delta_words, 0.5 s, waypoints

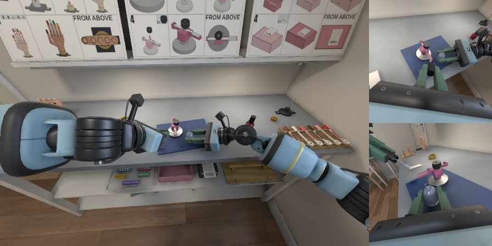R 21 400 347, -92 30 25, 26 -1 97, 32. L -71 312 283, 38 66 65, 86 0 -51, 16. Base. Head -1 43. Camera 1211, 0 68 73, 100 0 0

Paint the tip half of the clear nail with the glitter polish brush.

R down 6 near 1 tipnear 1 tipright 1 close 11 L right 0 close 8 B500500500 E500499
